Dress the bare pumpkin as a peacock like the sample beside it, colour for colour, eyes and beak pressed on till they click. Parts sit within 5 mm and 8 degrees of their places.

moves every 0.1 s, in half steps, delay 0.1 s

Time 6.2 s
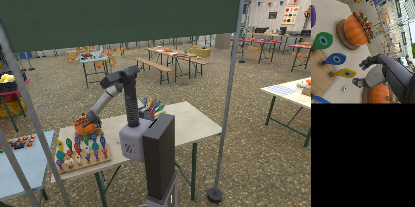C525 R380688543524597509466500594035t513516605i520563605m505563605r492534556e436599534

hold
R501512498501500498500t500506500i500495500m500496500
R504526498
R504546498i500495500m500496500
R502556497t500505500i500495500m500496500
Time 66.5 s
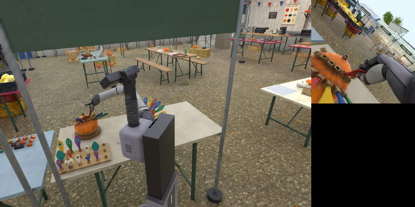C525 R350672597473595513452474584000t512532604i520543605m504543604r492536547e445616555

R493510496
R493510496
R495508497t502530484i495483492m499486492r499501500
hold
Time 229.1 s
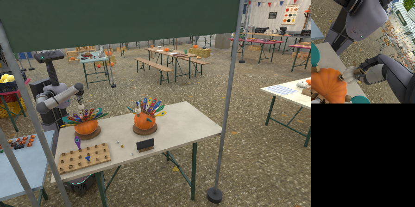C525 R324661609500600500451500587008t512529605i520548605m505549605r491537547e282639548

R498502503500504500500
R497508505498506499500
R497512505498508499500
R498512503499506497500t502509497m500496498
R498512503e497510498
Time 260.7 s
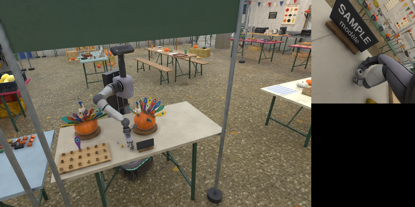C525 R437729536499600501528501404028t513519604i520559606m505559605r491534555e373645587

Ri500494500m500495500
Rt500504500i500494500m500495500
Rt500504500i500494500m500495500
Ri500494500m500495500
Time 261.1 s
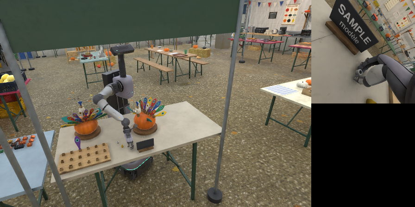C525 R438729536499600501528501404015t513525604i520551606m505553605r491534555e373645587

Rt500504500i500493499m500495500
Rt499500500i500497500m500499500
Rt500505499i499498499m500499499
Rt501510497i498497498m500497498r500500497
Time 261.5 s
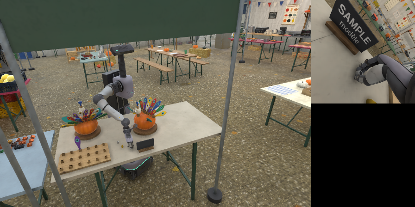C525 R438729536499600501528501404010t513525605i521547606m505549606r491534555e373645587

R501496503t502511497i499496498m500496498
R502484501498502499500t502511497i499494498m500495498
R500466500r500500498
R500442500t501510497r500500498
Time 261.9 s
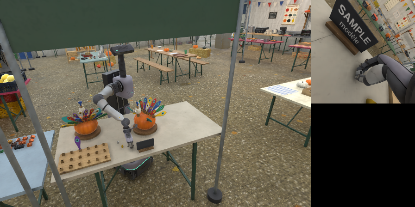C525 R438728536500600500528500404008t513528604i520547606m505549605r491534553e372644587

R502420501r500500498
R501396503
R501380503r500500498
R501380503
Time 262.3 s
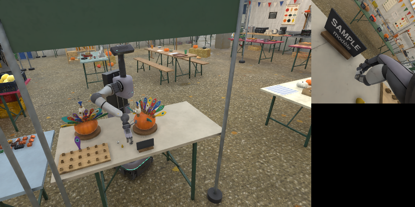C525 R438714536500600500527500404008t513528604i520547606m505549605r491534550e366641589

R501392503
R502416504t502510497r500501498
R502440501
R502472501
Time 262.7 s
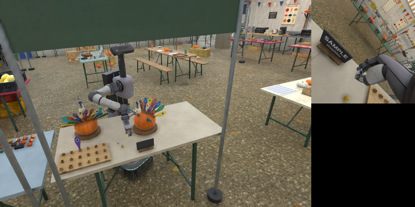C525 R438696536500600500527500404008t513528604i520547606m505549605r491535548e363639590

R502500501
R501526503r500501499e501510498
R499540502e505514496
R499540502
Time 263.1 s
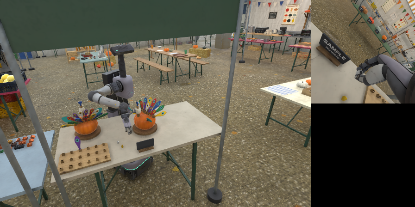C525 R438697536500600500527500404008t513528604i520547606m505549605r491536547e364639590

R500532500
R501522503
R502514501
R501508503
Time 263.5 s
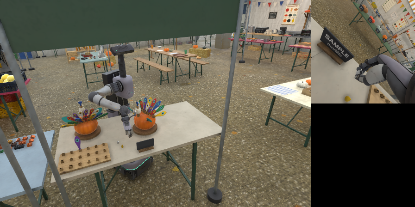C525 R438702536500600500527500404008t513528604i520547606m505549605r491536547e364640590

hold
hold
hold
hold
R502484501
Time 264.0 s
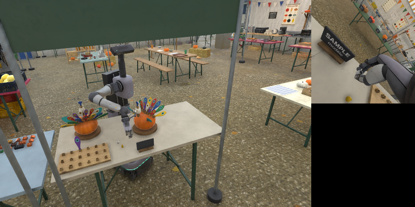C525 R438703536500600500527500404008t513528604i520547606m505549605r491536547e364640590

R502466501
R502440501
R501416503
R501392503
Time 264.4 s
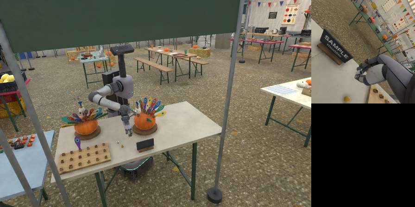C525 R438698536500600500527500404008t513528604i520547606m505549605r491536547e364640590

R501372503
R501362503
R501362503
R501376503
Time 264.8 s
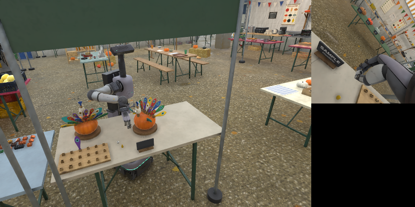C525 R438678536500600500527500404008t513528604i520547606m505549605r491536547e363636591

R501396503
R502422504
R501446503e510488499
R501470503
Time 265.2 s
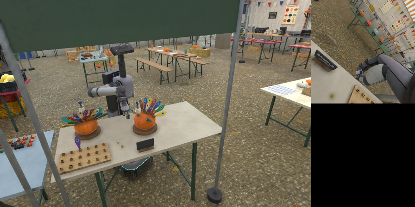C525 R438659536500600500527500404008t513528604i520547606m505549605r491536547e364630592

R501488503
hold
hold
hold
B501502494
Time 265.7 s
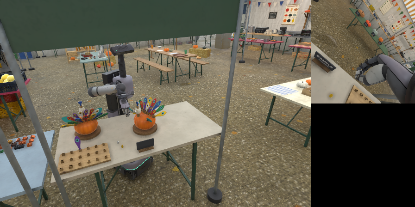C525 R438656536500600500527500404008t513528604i520547606m505549605r491536547e365629592

B502506484
B504510472
B505514461
B507518450
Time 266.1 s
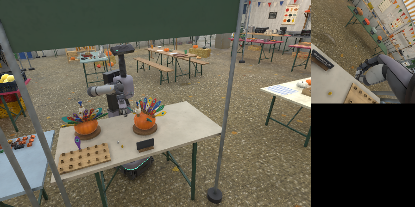C525 R431656536500600500522500402008t513528604i520547606m505549605r491536547e361629597

B508521442
B510523434
R502498501 B511525428
B511526424
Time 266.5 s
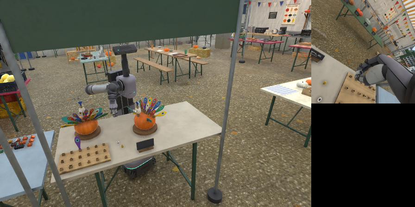C525 R414656537500600500506500400008t513528604i520547606m505549605r491536547e354629607

B511527422
B512527421
B512527422
B511526425
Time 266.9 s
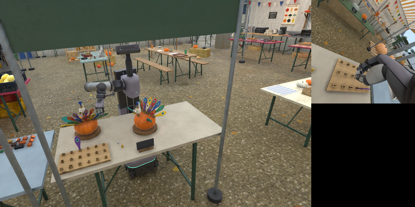C525 R384656545500600500480500402008t513528604i520547606m505549605r491536547e345629630

B510525430
B510523436
B508520444
B507516453
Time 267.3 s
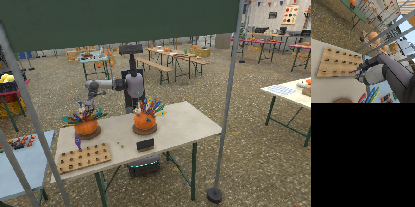C525 R364656556500600500461500408008t513528604i520547606m505549605r491536547e343629647

B505512464
B504509475
B502505487
hold
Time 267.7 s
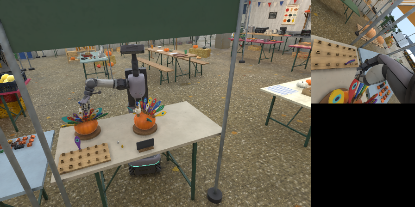C525 R355656563500600500452500412008t513528604i520547606m505549605r491536547e343629653

hold
hold
Rt503510497
hold
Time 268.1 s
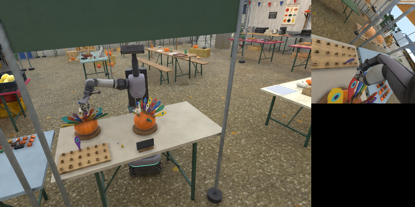C525 R355656563500600500452500412008t513528604i520547606m505549605r491536547e343629653

hold
hold
hold
R502482501
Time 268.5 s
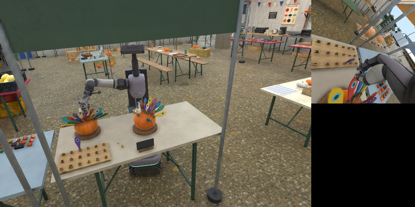C525 R355656563500600500452500412008t514528604i520547606m505549605r491536547e343629653

R500462500498500499500
R493436496492500497500
R483420489484498495500
R463420479471498489500
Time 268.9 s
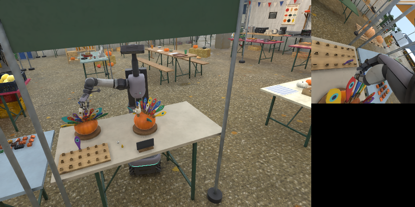C525 R354649562501600497452498412008t514528604i520547606m505549605r491536547e343627653

R447434471459498483500t500510497
R427458466446498477500
R413478466437496477500
R402494483430494477500
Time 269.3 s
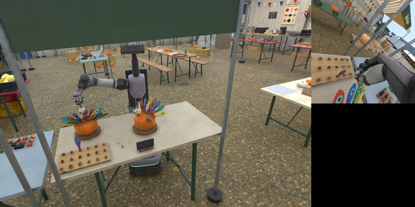C525 R347639557510597477452484414008t514528604i520547606m505549605r491536547e341629656

R395504505426492479500
R393514539424492485500
R393524567424492490500
R403536597428492495500
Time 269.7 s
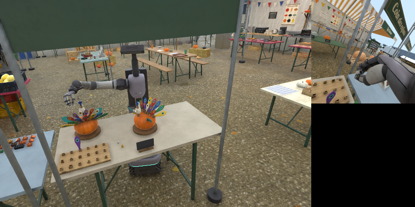C525 R327639556524573436452452427008t513528604i520547606m505549605r491536547e335650673

R413546615433490498500
R429554628441490500500
R444560633447488505500e561654553
R464566636452484508500e568630546
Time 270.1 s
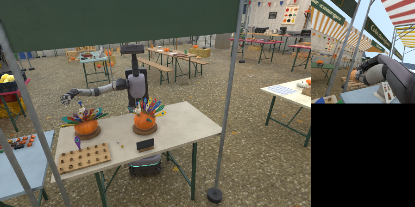C525 R311646576529543415455428448008t513528604i520547606m505549605r491536547e341677687

R476568639456482510500e563596547
R483568643460482510500e554566553
R489566645463482510500e544540558
R496566644466482512500e533518564
